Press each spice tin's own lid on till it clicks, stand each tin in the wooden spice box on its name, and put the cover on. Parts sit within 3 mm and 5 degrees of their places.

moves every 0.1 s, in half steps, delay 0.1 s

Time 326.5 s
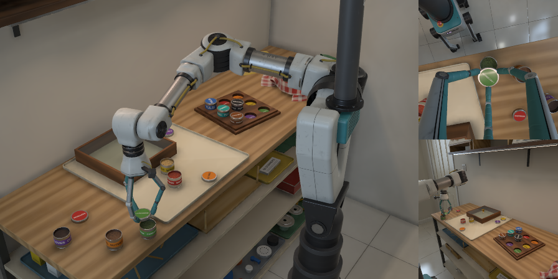C532 R454740537506599490402504481047t500471699i526515700m474516699e508644610

R520512474
R513508482i477489493
R509504487
R508504489506500504500
R509504491511500508500
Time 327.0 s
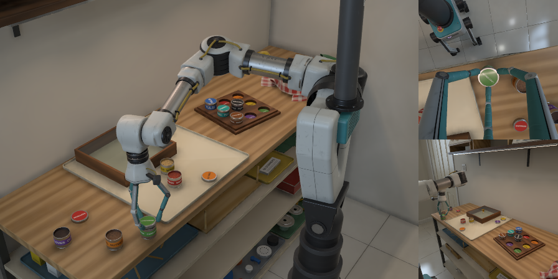C532 R457742533507599490402505481047t500472699i526515700m473516699e508646609

R509506491513500512500i477488492m523490493e494482483
R505508493513500512500e495480482
R502506495509500509500e495490487
hold
hold
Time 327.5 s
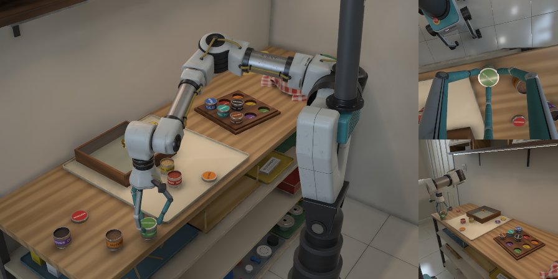C532 R457744532500600498402499481047t500472699i526515699m474516699e507642606

hold
hold
R501500497t500519495i471484489m529486490
R501502497t500535488i452474477m548475478
R502508499t500548479i438465462m562466464
R502514499t500548479i437465461m562466463
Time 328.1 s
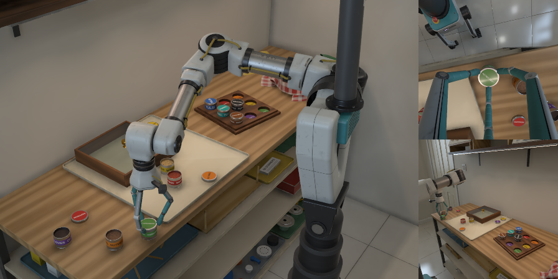C532 R457744532500600498402499481045t500473698i526515699m474516699e507643606

R501518497
R501522497i436465460
R501522497m562465463
Rt500548479i438464463m560464465
hold
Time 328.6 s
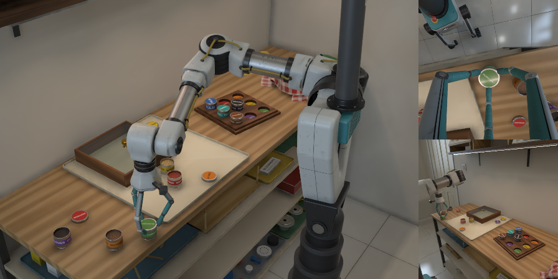C532 R457745532499600498402498481044t500474697i526515699m475516698e507644606

hold
R501502497t500542483i445469470m553468472
R502482499t500535489i454474479m545473480
R505462506t500529491i460477483m538477484
R514442518t500525493i464479486m535479487e514462524
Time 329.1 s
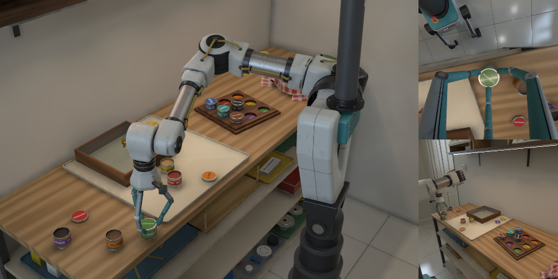C532 R457744532499600498402499481045t500473697i526515699m474516699e507643606

R529432544t500523494i468481488m532482489e530448550
R544436574t500522495i470482489m530483490
R557450599t500521495i472483490m529484490
R563464611t500520495i473484491m527485491
R567478614i474485491m526485491e578480604
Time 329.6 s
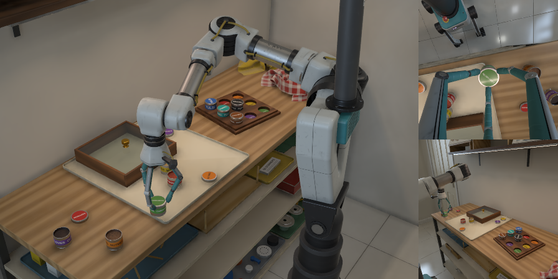C532 R466731549499600498402499481046t500472698i526514699m474516699e518633624

R568486616t500519495e584482599
R568492616i474485491m525486492
R568496616i475485491
R568500616t500518495
R568500616i475485492m524486492e603504580
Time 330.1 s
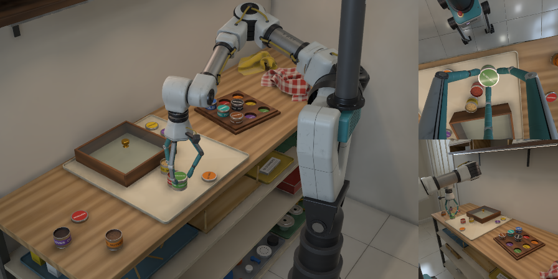C532 R480729573499600497402498481046t500472698i526514699m474516699e534631641

R568498616e611504572
R567496614e617506566
R567498614e619508558
R566498617
R568498616
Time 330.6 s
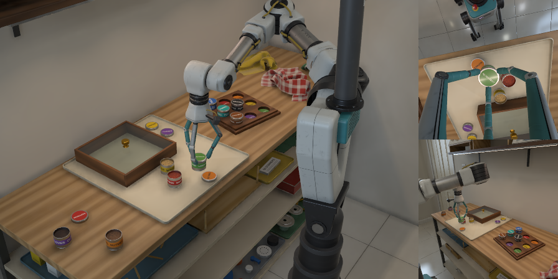C532 R495730600499600497402499481046t500472698i526514699m474516699e559632658

R568498616
R568498616
R567498614e624522518
R568498616
R567496614
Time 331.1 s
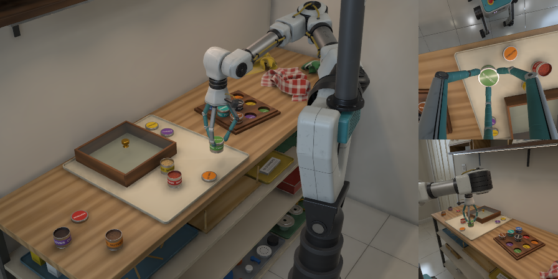C532 R510730626499600497402499481046t500472698i526514699m474516699e588637666

R568496616
R568498616
R568498616e595532488
R566498617e585528486
R565496615
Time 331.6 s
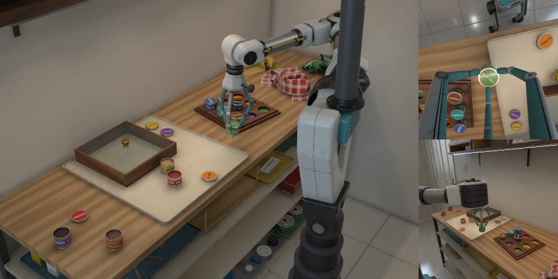C532 R526730655499600497402499481046t500472698i526514699m474516699e617645665

R567498614
R568496616
R568496616i476485492
R568496616
R568498616
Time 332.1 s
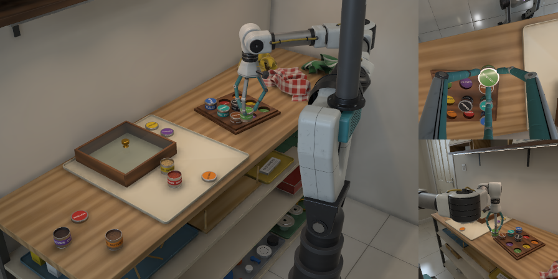C532 R541730682499600497402499481046t500472698i526514699m474516699e631651662

R568498616
R565500615
R563510611
R559520602
R545532576
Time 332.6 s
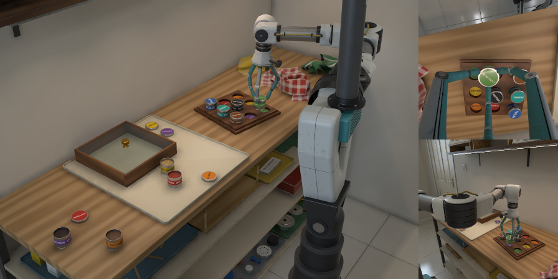C532 R555732707499600497402499481046t500472698i526514699m474516699e634652660

R531538547
R515528521
hold
R502500499502500499500
hold
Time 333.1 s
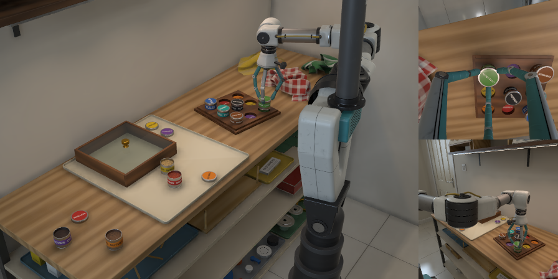C532 R559737714499600498402499481046t500472698i526514699m474516699e633653661

R500496496
hold
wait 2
R498494496
hold
hold
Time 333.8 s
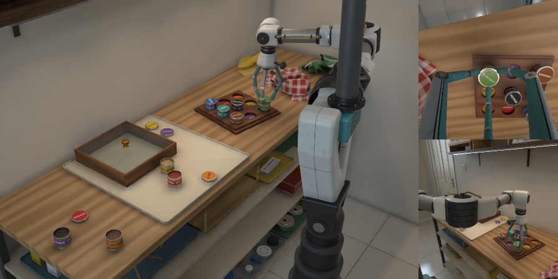C532 R559737714500600498402500481046t500472698i526514699m474516699e633653661

R500496496
hold
Rm523485492
R503500496
R504506498499500503500
R504510498
R504516498
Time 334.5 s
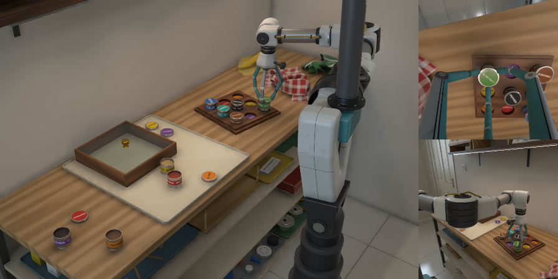C532 R558738714500600498402499481046t500472698i526514699m474515699e633653661

R501518497
R501518497
R501514497
hold
hold
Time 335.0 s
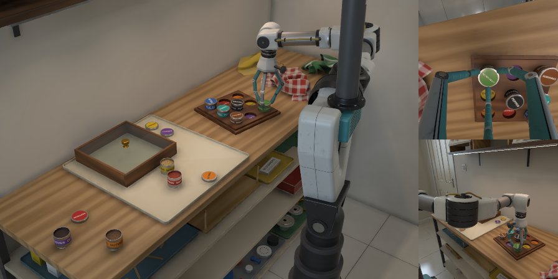C532 R559742714499600497402498481046t500472698i526514699m474515699e633653661

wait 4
R503498496
hold
hold
R501498497
hold
hold
R501496497t500510498i488492497m512493497
Rt500501500i500500501m500500501
R501494497t500499500i501500500m499500500
R500490496t500498500i501501500m499500500
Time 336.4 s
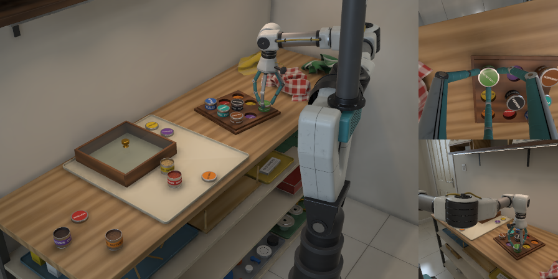C532 R559742714499600498402498481048t500471698i527515700m473516699e633653661

R495474487500498500500t500498499i501501499m498500499
R488458472t500498500i502501500m498501500
R473454442500496500500t500491501i507504500m493504500
R459460415500496500500i507504500
R449472396502494499500t500493501
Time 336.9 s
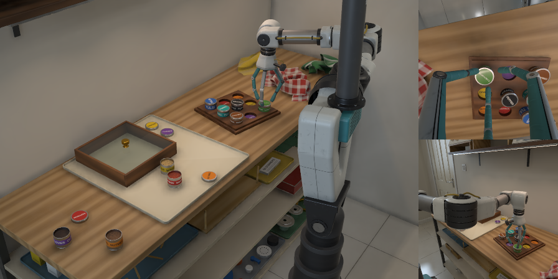C532 R557737710499600498402498480057t500466698i531517700m469518699e634653660

R445482387
R443492383500494500500
R442496381500494500500t500499500i500501500
R442498381500494500500
R442498381500494500500
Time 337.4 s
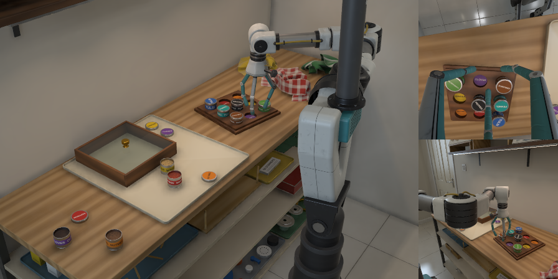C532 R545734686499600499403499476069t500459699i536520700m465520699e633652661

R442498381498494501500
R442496381498494501500e451486518
R444496381500494500500e445480519
R445496382500494500500
R443498383500494500500
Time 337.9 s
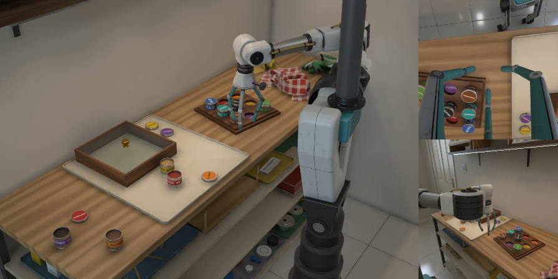C532 R530734658500600500404500471069t500459699i536521700m465520699e620649665

R443498383498494501500
R443498383500494500500
R443498383500494500500e399480509
R442500381500494500500e394478504
R441504384500494500500e386480497
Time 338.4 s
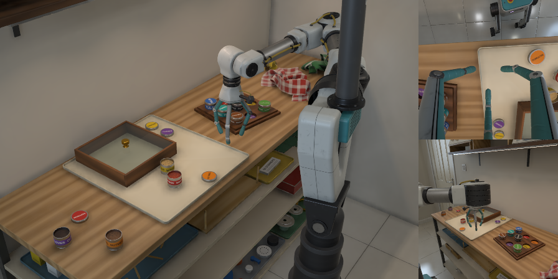C532 R519734635500600500406500467069t500459699i536521700m465520699e603646668

R443508383498494501500e385488491
R445520384498494501500e385498487
R448534394e389510480
R455546406500496500500
R470552432
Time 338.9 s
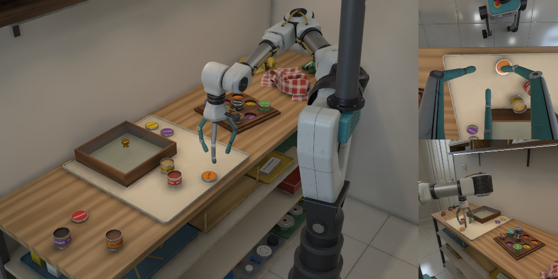C532 R506738610500600500407500463069t500459699i536521700m465520699e575643665

R484552459
R495534482499498503500
R501516493
hold
hold
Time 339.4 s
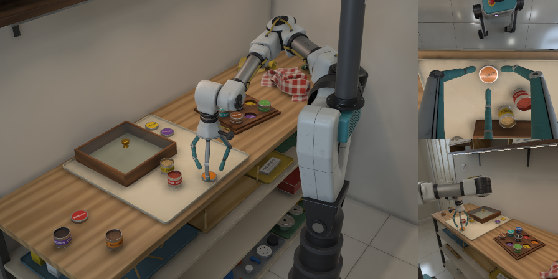C532 R502747601500600500408500461069t500459699i536521700m465520699e564648662

hold
R499510498t500505500i496497500m504498500
R497522499
R497526499t500505500i496497500m504498500
R499518498t500505500i495498500m504498500
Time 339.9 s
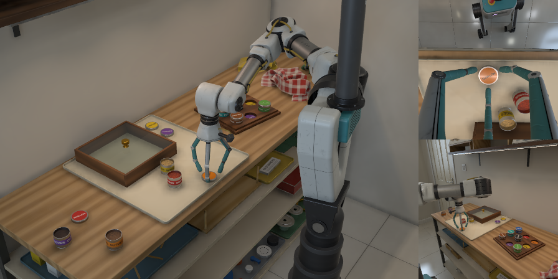C532 R501750601500600500408500461061t500463699i532518700m468519699e564649662

Rt500505500i495498500m504498500
Rt500505500i495498500m504498500
Rt500505500i495497500m504498500
Rt500505500m504498500
Rt500502499i496498499
R499496498t500508498i488493497m511493497
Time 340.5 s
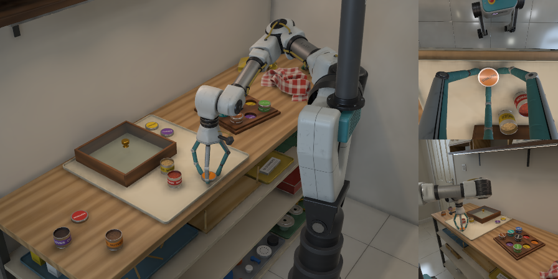C532 R501751601500600500408500461049t500470700i527516700m472517700e564651662

R496478493t500514496i480488494m519488494
R487456484t500517496i478487493m521487493e488474495
R468440464499502498500m521488494e462464483
R447436444m521489494e435462470
R427446427498504496500t500515496e413470457
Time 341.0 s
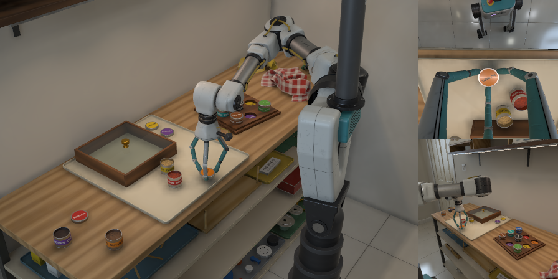C532 R498744598500600500408500462047t500471699i526515699m473515699e558645659

R419460416e404478448
R413474409496504497500e403488442
R413482408
R411490409497504499500
R411494409497504499500
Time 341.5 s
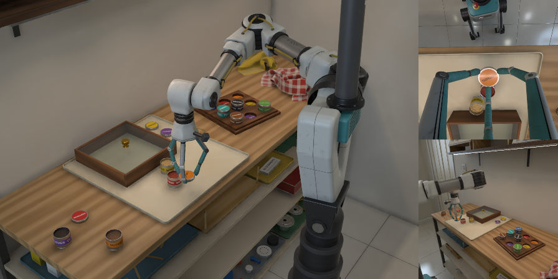C532 R480737579502600498407502464046t500472699i526515699m474516699e535642645

R411496409496504500500
R413498408497504499500e422512417
R411498409497504499500e425510410
R411498409497504499500e430512406
R411498409497504499500e434518401
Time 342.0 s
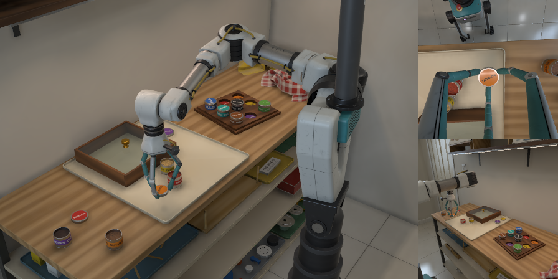C532 R460737559504600496406502467046t500472699i526515699m474516699e517645625

R413498408497504499500e441520398
R413498408497504499500e443524388
R413498408497504499500e451520381
R414498411
R420500417497502499500
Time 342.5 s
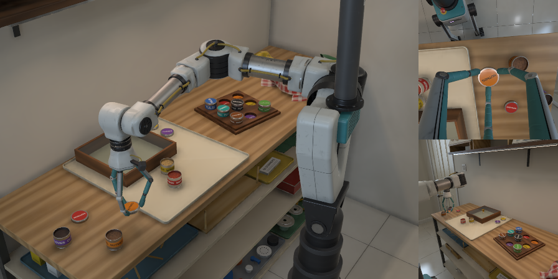C532 R440737539506600493405504470046t500472699i526515699m474516699e504649599

R437506433498502501500
R455512451498502501500
R475508472
hold
R499500498
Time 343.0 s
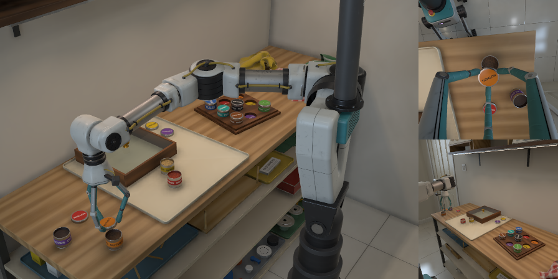C532 R428739527507599492405504470046t500472699i526515699m474516699e501654583

hold
Ri478489493m522489493
hold
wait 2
R501498502
hold
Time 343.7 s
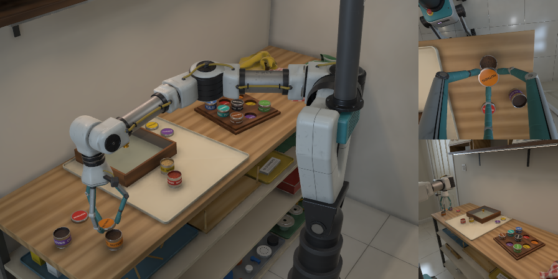C532 R428739527506599492405504471046t500472699i526516699m474516699e501654583

hold
hold
R519506484498502501500
R533512472497502499500
R536516468e503504510
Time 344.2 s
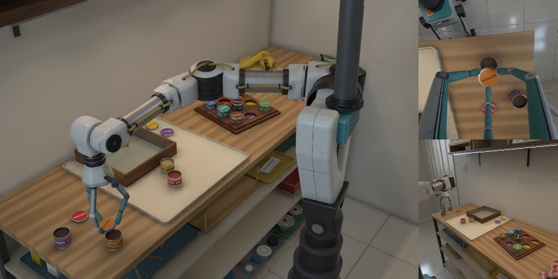C532 R430740525506599491404504471046t500472699i526516699m474516699e501654584

R527512477
R517508485
R511504490
R509504491503500505500
R510504493507500510500
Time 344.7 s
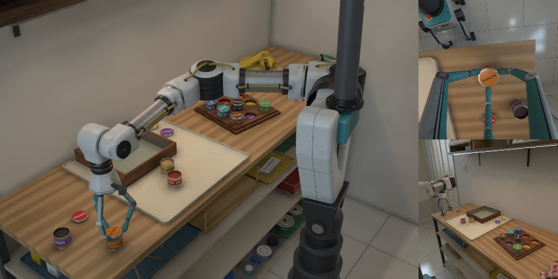C532 R434742522506599491404503471046t500472699i526516699m474516699e501654585

R510506493511500512500
R508508494511498512500
R504506495509498509500
R503502496
hold
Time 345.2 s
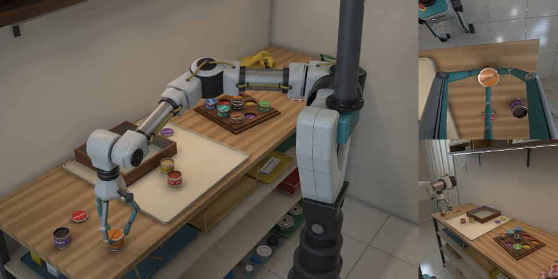C532 R435744521498600498404498471046t500472699i526516699m474516699e501653586

hold
R502500499t500519495i471484490m529486490
R502502499t500535488i453473477m548475478
R502508499t500548479i439465462m562466463
R502514499i438465461m562465462
R502518499i437465461
